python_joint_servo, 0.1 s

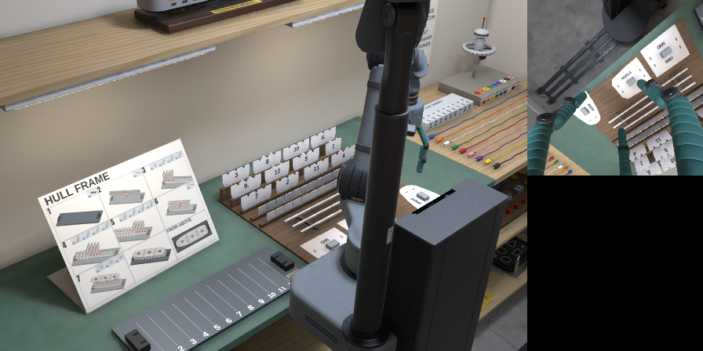R joints 36 29 14 110 -18 65 -87, 316 -382 196, 0 0 -100, -6 100 0, 109. Torso joints 808. Base. Camera -615 911 1125, 64 -56 -53, -65 -76 1
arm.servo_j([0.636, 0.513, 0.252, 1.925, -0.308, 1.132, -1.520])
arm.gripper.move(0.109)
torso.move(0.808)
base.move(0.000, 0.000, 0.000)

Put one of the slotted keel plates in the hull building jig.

arm.servo_j([0.619, 0.466, 0.295, 1.914, -0.296, 1.093, -1.600])
arm.gripper.move(0.073)
